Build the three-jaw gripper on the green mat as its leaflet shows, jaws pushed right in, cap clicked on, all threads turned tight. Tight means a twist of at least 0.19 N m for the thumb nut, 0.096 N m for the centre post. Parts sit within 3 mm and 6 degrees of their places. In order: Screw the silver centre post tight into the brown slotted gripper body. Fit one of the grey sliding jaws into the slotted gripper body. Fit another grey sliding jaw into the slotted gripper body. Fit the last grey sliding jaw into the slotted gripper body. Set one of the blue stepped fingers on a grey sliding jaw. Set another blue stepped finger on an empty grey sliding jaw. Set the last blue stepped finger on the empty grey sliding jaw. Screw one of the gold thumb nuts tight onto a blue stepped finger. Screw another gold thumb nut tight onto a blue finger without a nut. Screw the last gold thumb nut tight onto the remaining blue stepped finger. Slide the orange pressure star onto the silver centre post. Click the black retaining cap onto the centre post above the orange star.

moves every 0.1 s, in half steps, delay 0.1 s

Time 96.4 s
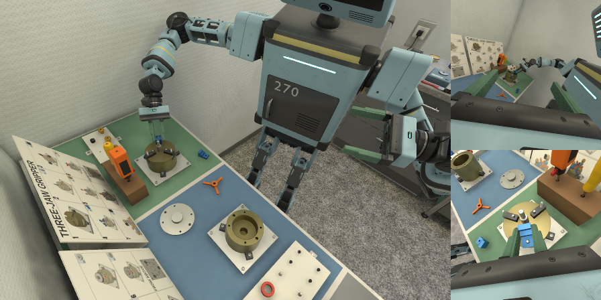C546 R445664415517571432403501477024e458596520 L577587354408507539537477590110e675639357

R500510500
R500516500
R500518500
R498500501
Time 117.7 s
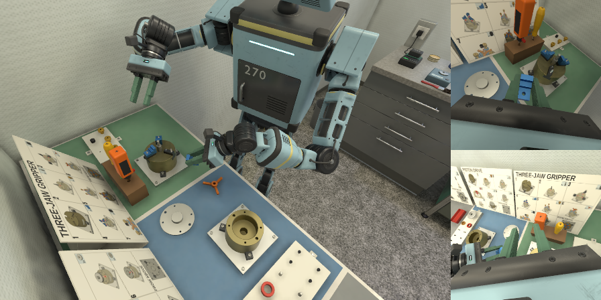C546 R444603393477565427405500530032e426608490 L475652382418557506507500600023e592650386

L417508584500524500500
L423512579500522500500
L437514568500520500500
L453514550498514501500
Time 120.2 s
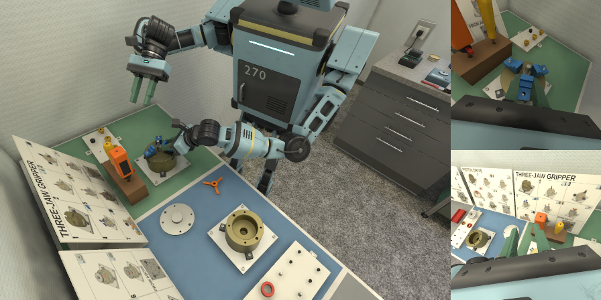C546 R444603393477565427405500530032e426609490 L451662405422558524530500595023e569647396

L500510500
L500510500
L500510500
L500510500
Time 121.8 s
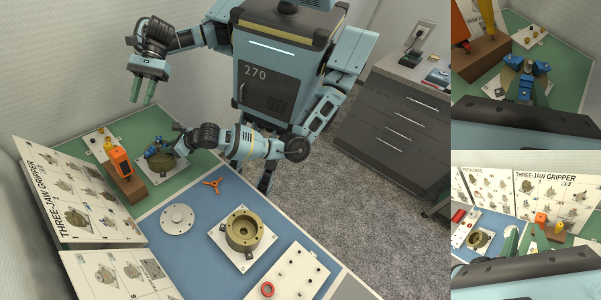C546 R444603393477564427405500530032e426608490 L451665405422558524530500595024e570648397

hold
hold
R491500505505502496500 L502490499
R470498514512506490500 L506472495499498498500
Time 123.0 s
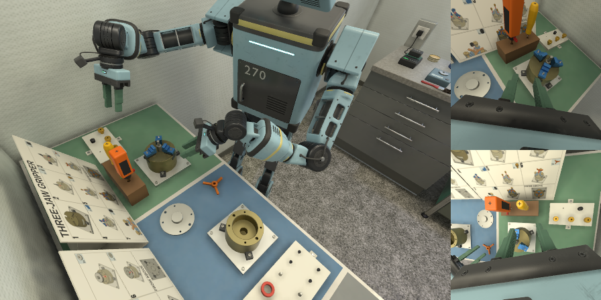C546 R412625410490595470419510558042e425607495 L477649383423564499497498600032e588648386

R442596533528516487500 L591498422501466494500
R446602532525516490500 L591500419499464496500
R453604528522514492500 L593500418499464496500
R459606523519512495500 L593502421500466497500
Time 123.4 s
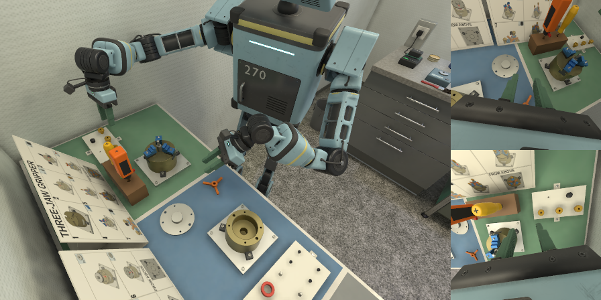C546 R401644416496599487426506567042e426609494 L494649368428566481474499597032e599650383

R467608520515510496500 L594506419499464498500
R476604515512508498500 L593510421497464500500
R482594510507506499500 L591514422498466501500
R489578506504504499500 L591518425498468501500
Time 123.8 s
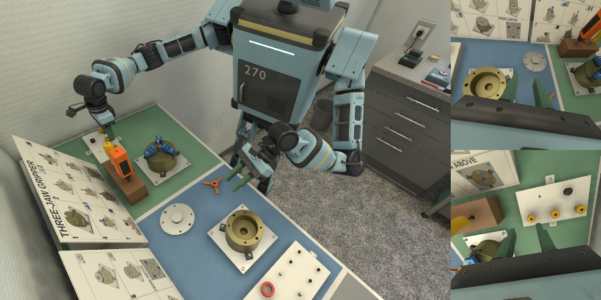C546 R395669420500600499431501573042e429617489 L517650349436566461447500585032e619650383

R495554504503502500500 L580522434497470503500
R497536503 L565526446497476503500
R498520501 L543524464498484501500
L520512483
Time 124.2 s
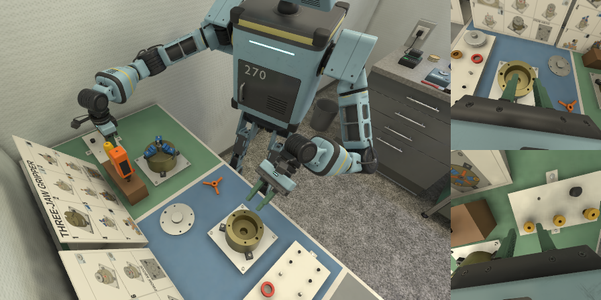C546 R394677420500600500432500573042e430620488 L531655338443565450434500575032e628651386

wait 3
R500500500
hold
hold
R502516509502500499500
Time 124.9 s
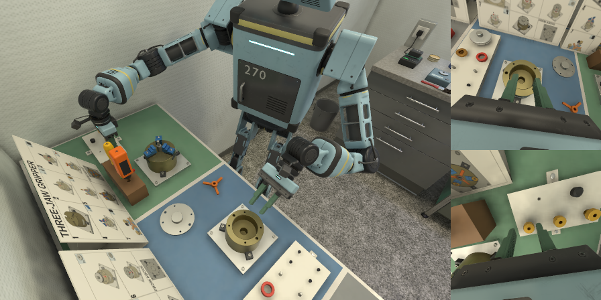C546 R394678420500600500432500573042e430620488 L532656337444565449433500574032e630651387

R503530516
R503538513
R501532504
R502520499
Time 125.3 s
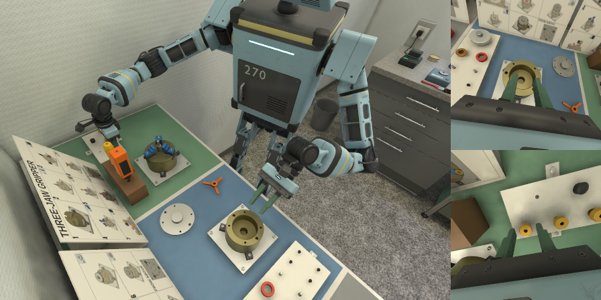C546 R394684423500600500432500573042e431623489 L532655337444565449433500574032e630651387

R500508500
hold
R500500500500500500460
R500500500500500500460
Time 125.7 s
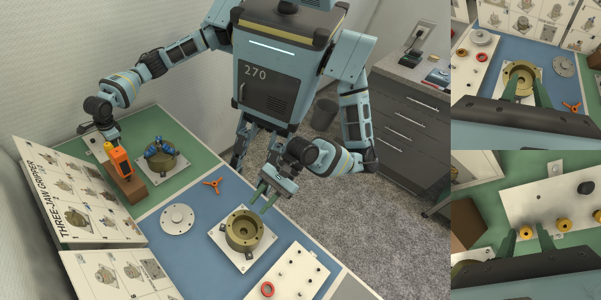C546 R394685423500600500432500573041e431623489 L532655337444565449433500574032e630651387

R500500500500500500467
R500500500
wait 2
R503480497500498500500
R507458496500496500500
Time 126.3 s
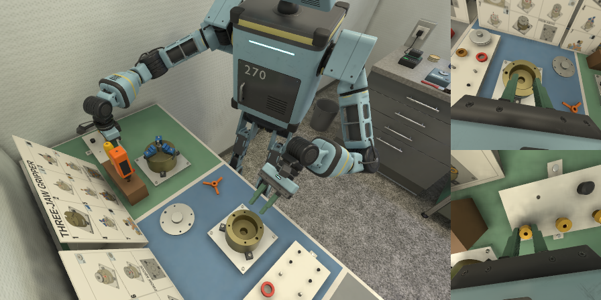C546 R394685423500600500432500573024e431623489 L532656337444565449433500574032e630651387

R523434486500492500500 L500500500
R539422478500486500500
R560418466499478498500
R576426460500472497500
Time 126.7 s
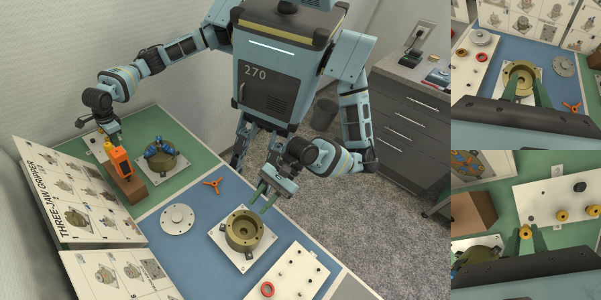C546 R399673420500600500428500569024e430620490 L532656337444565449433500574032e630651387

R590440454502468499500
R596450449500466500500e505488465
R597464448500466500500e505480462
R591472450500466500500e508478460
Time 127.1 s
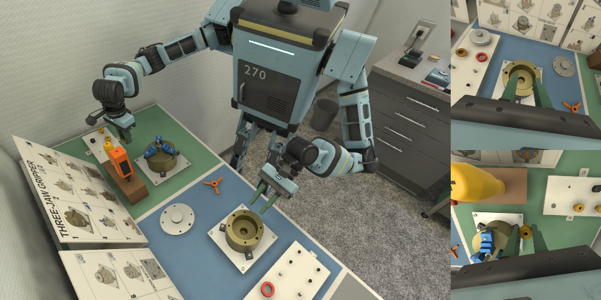C546 R420659409500600500412500548024e430616483 L532656337444565449433500574032e630651387

R578482459499472498500e511488463
R560492469499478498500e510490471
R537502479500486500500e505488481
R521500488500492500500e501488489
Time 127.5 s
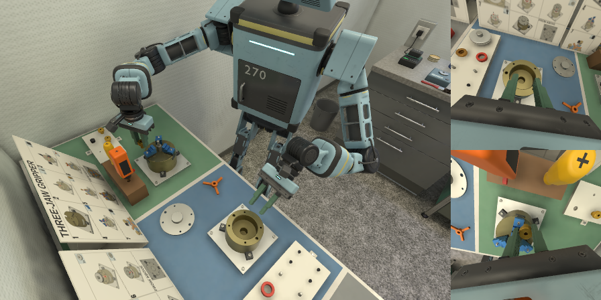C546 R434656402500600500405500531024e432614478 L532656337444565449433500574032e630651387

R510504497e499496496
hold
hold
hold
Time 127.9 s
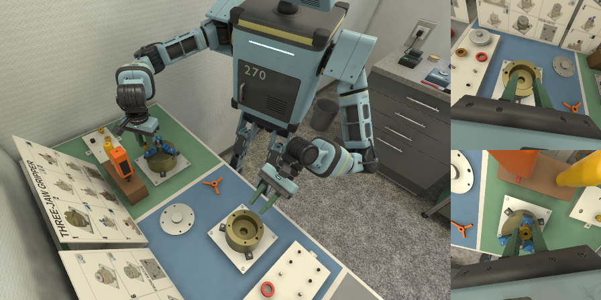C546 R437656400500600500404500528024e432612476 L532656337444565449433500574032e630651387

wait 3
R497502500
R497506500
R497508500
R497510500
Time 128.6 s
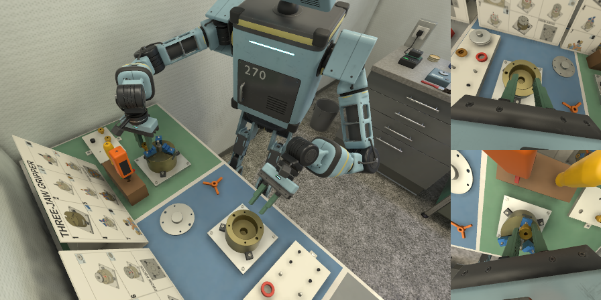C546 R436657401500600500404500528024e432613476 L532656337444565449433500574032e630651387

R497510500
R497510500
R498508501
R500508500
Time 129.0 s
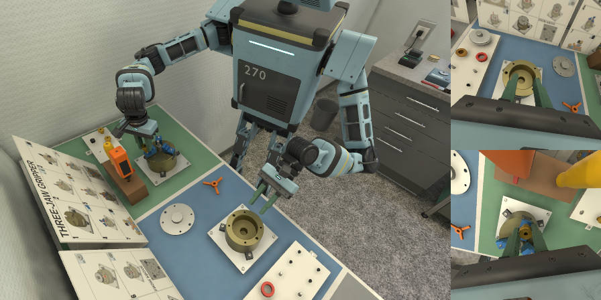C546 R436659400500600500404500528024e432613476 L532656337444565449433500574032e630651387

R500510500
R500510500
R500500500
hold
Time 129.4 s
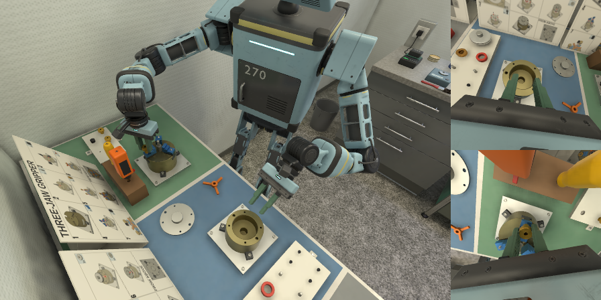C546 R436660400500600500404500528024e432614476 L532656337444565449433500574032e630651387

hold
hold
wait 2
R500500500499546498500
R500500500499592498500
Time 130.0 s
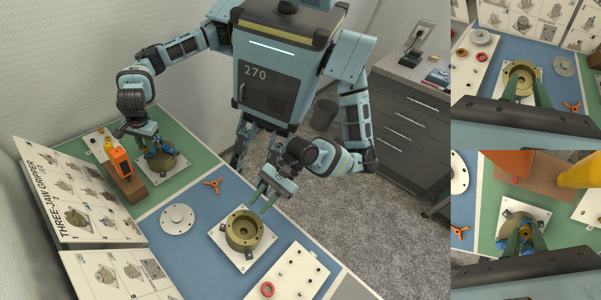C546 R436660400500600500404500528024e432614476 L532656337444565449433500574032e630651387

R500500500500610500500
R500500500500612500500
R500500500500612500500
R500500500500612500500
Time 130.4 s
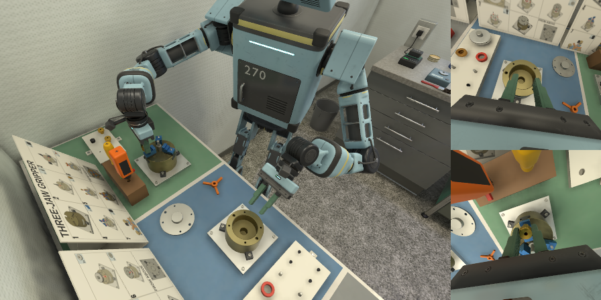C546 R436660400500600500448500586024e433617476 L532656337444565449433500574032e630651387

R501500502499612498500
R501500502499614498500
R500500500502612499500e506510498
R500500500502614499500
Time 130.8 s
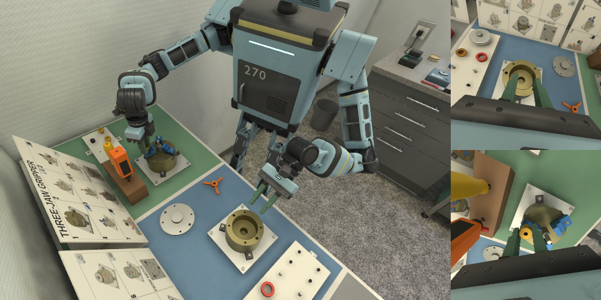C546 R436660400500600499529501596024e435620476 L532656337444565449433500574032e630651387

R501500502500612500500
R501500502500612500500
R501500502502614499500
R501502502500612497500
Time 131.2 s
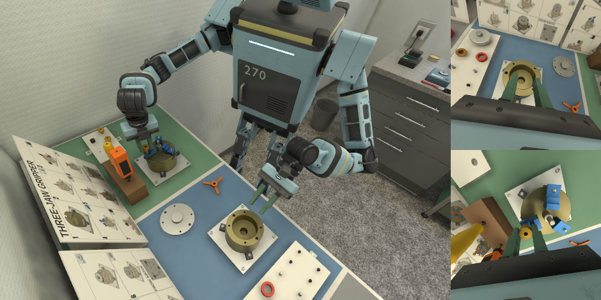C546 R436660400500600499590500543024e437623475 L532656337444565449433500574032e630651387

R500500500502612499500
R501500502502612499500
R501500502502612499500
R501500502500612500500e513518494
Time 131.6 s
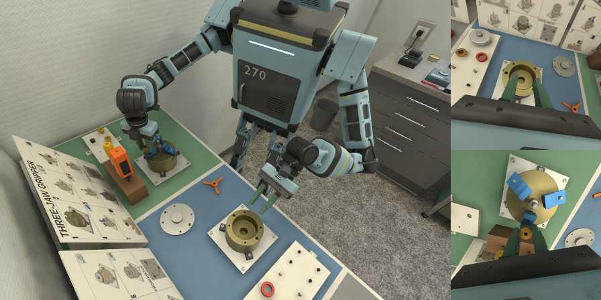C546 R436660400500600500592500461024e440628473 L532656337444565449433500574032e630651387

R503500500502614499500
R503502500502612499500
R503502500502612499500e515516493
R503500500500612500500e507508499
